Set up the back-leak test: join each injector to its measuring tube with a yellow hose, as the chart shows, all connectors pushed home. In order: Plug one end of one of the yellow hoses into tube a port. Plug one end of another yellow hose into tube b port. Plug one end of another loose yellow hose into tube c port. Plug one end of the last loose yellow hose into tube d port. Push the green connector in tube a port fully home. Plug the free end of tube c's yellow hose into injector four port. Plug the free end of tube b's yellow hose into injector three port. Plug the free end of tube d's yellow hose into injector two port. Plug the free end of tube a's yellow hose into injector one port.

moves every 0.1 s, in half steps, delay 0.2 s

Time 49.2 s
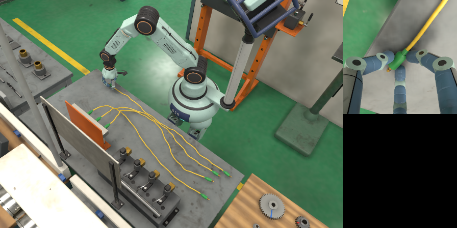C551 R436811550500600500445500416017t500482646i515510646m489508645e489680532

R504466496500472500500m500495499
R504466496500466500500i495491496
R506470494500464500500t500510495i495490496
R508474494500470500500
R506480494500478498500
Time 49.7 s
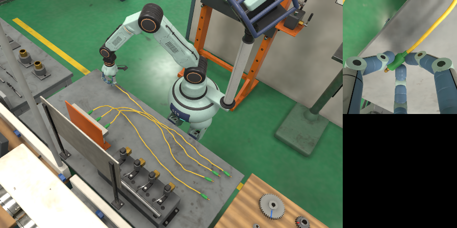C551 R438801549500600500469500405015t500482647i513509645m491507644e494675531

R504484496500486498500t500510496i492494496m506495497
R502492498
hold
R500500500
hold
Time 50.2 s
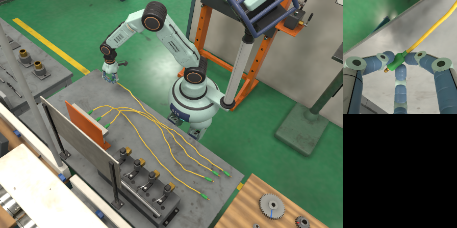C551 R439798548500600500480500402014t500482647i513510645m491507644e497673530

R498500498500498500500
R495494484500492500500
R490490467500482500500
R484486453500468500500
R481482445500458500500
R479480445500452500500
